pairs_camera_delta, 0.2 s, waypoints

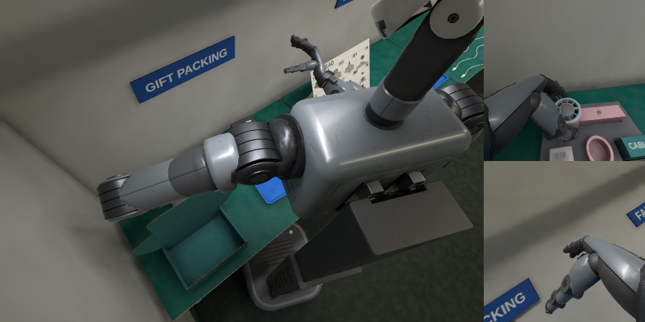R 175 -377 910, -96 -22 18, 23 -97 8, 96, tips 17 -13 122, 29 106 123, 6 107 125, -18 107 121. L -304 75 1101, 38 7 92, 73 59 -35, 66, tips 17 -5 124, 27 -88 125, 6 -88 125, -13 -40 66. Base. Camera 1838, 2 -50 -87

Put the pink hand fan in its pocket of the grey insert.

R: position x=+0 y=+0 z=+0 | L: position x=-1 y=-1 z=+0 grip=-1 thumb thumb_x=+0 thumb_y=-1 thumb_z=+0 index index_x=+0 index_y=-1 index_z=+0 middle middle_x=+0 middle_y=-1 middle_z=+0 ring ring_x=+0 ring_y=+0 ring_z=+1
